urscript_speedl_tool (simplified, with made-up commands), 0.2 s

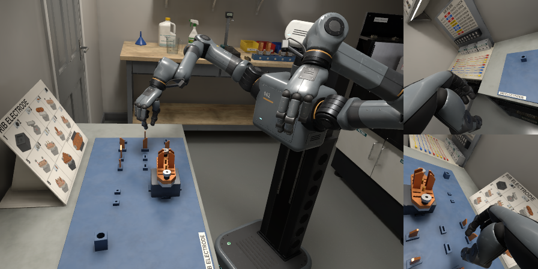R -158 497 1034, 2 100 -4, -64 -2 -77, 12, tips 16 26 123, 25 66 125, 6 44 74, -13 40 67. L 226 274 631, 1 100 0, 52 -1 86, 35, tips 17 -21 124, 26 -72 125, 6 -72 124, -13 -40 67. Base. Camera 650, 4 45 89, 100 -9 0

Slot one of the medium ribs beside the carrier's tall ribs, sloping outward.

right: speedl(in_tool([-0.168, -0.109, 0.039, 0.00, 0.09, -1.01]), a=5)
right: rq_move(224)
right: set_thumb([0.000, 0.000, 0.000])
right: set_index([0.000, 0.000, 0.000])
right: set_middle([0.000, 0.000, 0.000])
right: set_ring([0.000, 0.000, 0.000])
left: speedl(in_tool([0.000, 0.000, 0.000, 0.00, 0.00, 0.00]), a=5)
left: rq_move(163)
left: set_thumb([0.000, 0.000, 0.000])
left: set_index([0.000, 0.000, 0.000])
left: set_middle([0.000, 0.000, 0.000])
left: set_ring([0.000, 0.000, 0.000])
set_base([0.000, 0.000, 0.00])
